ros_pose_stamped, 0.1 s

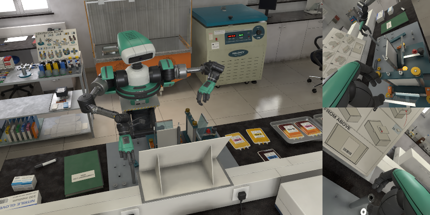R 686 -138 188, 0 0 -100, 100 0 0, 35, tips 15 22 124, 24 72 125, 7 72 125, -10 40 66, -21 39 60. L 428 343 314, 0 0 -100, -50 86 0, 24, tips 15 -27 124, 23 -66 126, 7 -67 125, -10 -40 66, -22 -39 59. Base. Camera 1816 -171 1187, -84 15 -52, 21 98 -4
right_pose: {position: {x: 0.6858, y: -0.1378, z: 0.1883}, orientation: {x: -0.708, y: -0.706, z: -0.001, w: 0.000}}
right_gripper: {position: 0.0351}
right_thumb: {thumb_x: 0.0149, thumb_y: 0.0220, thumb_z: 0.1243}
right_index: {index_x: 0.0235, index_y: 0.0722, index_z: 0.1249}
right_middle: {middle_x: 0.0065, middle_y: 0.0720, middle_z: 0.1251}
right_ring: {ring_x: -0.0097, ring_y: 0.0404, ring_z: 0.0664}
right_little: {little_x: -0.0211, little_y: 0.0389, little_z: 0.0596}
left_pose: {position: {x: 0.4279, y: 0.3428, z: 0.3142}, orientation: {x: -0.261, y: 0.965, z: 0.001, w: 0.001}}
left_gripper: {position: 0.0238}
left_thumb: {thumb_x: 0.0152, thumb_y: -0.0275, thumb_z: 0.1243}
left_index: {index_x: 0.0235, index_y: -0.0660, index_z: 0.1256}
left_middle: {middle_x: 0.0066, middle_y: -0.0666, middle_z: 0.1254}
left_ring: {ring_x: -0.0099, ring_y: -0.0404, ring_z: 0.0661}
left_little: {little_x: -0.0215, little_y: -0.0387, little_z: 0.0594}
base: {forward: 0.0000, left: 0.0000, turn_left: 0.000}

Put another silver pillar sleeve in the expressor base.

right_pose: {position: {x: 0.6853, y: -0.1370, z: 0.1725}, orientation: {x: -0.708, y: -0.706, z: -0.002, w: 0.000}}
right_thumb: {thumb_x: 0.0150, thumb_y: 0.0221, thumb_z: 0.1242}
right_index: {index_x: 0.0235, index_y: 0.0723, index_z: 0.1249}
right_ring: {ring_x: -0.0097, ring_y: 0.0403, ring_z: 0.0661}
right_little: {little_x: -0.0209, little_y: 0.0389, little_z: 0.0597}
left_pose: {position: {x: 0.4281, y: 0.3427, z: 0.3141}, orientation: {x: -0.261, y: 0.965, z: 0.001, w: 0.001}}
left_gripper: {position: 0.0241}
left_thumb: {thumb_x: 0.0154, thumb_y: -0.0276, thumb_z: 0.1243}
left_index: {index_x: 0.0231, index_y: -0.0660, index_z: 0.1255}
left_middle: {middle_x: 0.0066, middle_y: -0.0661, middle_z: 0.1253}
left_ring: {ring_x: -0.0099, ring_y: -0.0404, ring_z: 0.0662}
left_little: {little_x: -0.0212, little_y: -0.0388, little_z: 0.0587}
base: {forward: -0.0001, left: 0.0000, turn_left: 0.000}
